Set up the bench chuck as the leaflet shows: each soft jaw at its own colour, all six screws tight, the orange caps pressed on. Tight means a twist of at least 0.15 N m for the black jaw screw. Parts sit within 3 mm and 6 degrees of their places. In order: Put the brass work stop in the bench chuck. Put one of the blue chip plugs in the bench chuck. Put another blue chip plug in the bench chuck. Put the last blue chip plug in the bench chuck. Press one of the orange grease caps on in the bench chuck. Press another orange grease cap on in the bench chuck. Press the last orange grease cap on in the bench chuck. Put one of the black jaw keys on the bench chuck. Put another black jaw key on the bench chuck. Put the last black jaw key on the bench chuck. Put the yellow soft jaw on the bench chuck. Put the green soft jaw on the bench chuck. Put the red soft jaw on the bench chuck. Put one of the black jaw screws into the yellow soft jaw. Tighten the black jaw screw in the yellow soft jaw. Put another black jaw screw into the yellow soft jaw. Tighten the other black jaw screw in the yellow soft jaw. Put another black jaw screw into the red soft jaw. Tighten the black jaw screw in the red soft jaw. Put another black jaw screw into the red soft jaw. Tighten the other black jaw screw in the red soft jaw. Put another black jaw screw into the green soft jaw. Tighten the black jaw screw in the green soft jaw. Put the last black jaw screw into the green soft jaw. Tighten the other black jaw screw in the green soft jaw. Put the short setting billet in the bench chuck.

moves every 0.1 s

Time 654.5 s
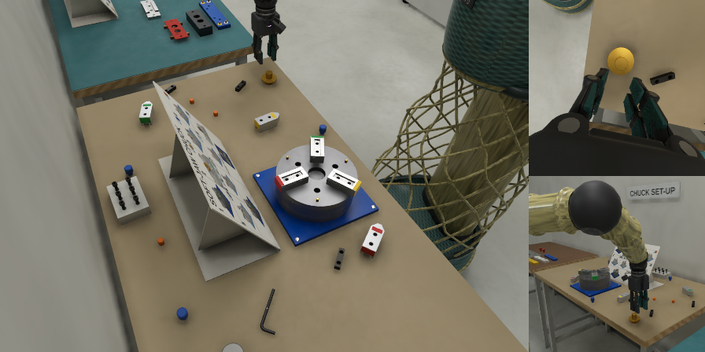C550 R502684548500600499409500458038e557571640

R500499499501500500500
hold
R501500498
R503501495
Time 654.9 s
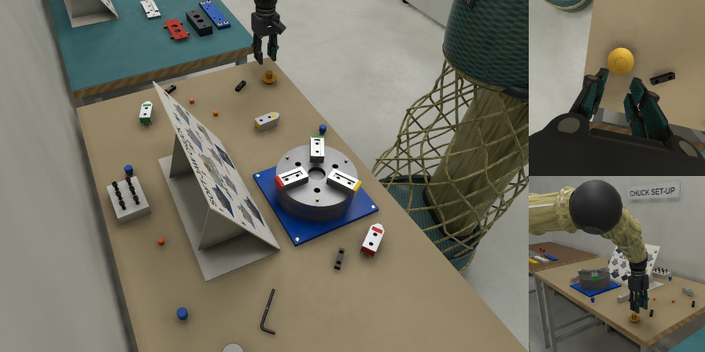C550 R502684547500600500409500458038e556571639

R505504491
R507510486
R508515484
R506520487
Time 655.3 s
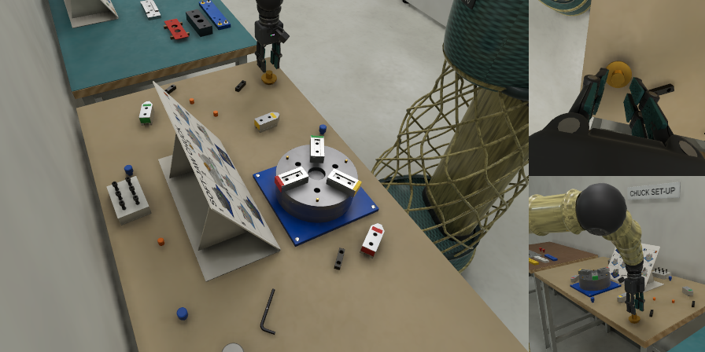C550 R505690541500600500409500458038e553573635

R503522493
R502519498
R501513499e498509498
R501507500
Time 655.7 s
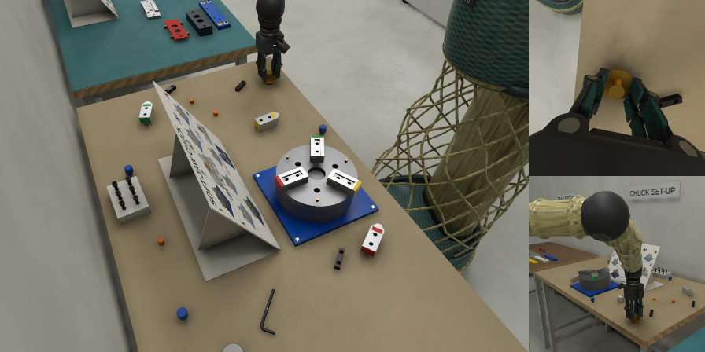C550 R506697540500600500409501458038e550577633

hold
hold
R500499499
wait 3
R500499499
hold
